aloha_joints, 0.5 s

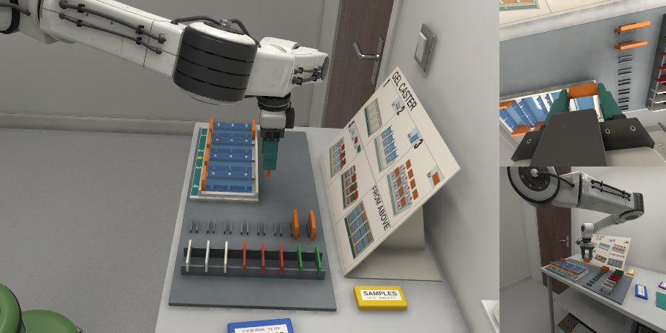R joints 35 87 -109 99 -97 73 -114, 757 101 115, 0 -4 -100, 0 -100 4, 55. Torso joints 556. Base. Camera 686 -802 707, 3 82 -57, 100 0 5
[0.615, 1.524, -1.905, 1.734, -1.694, 1.282, -1.988, 0.59, 0.556, 0.000, 0.000, 0.000]

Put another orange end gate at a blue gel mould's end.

[0.316, 1.478, -1.856, 1.626, -1.701, 1.350, -1.791, 0.52, 0.557, 0.000, 0.000, 0.000]
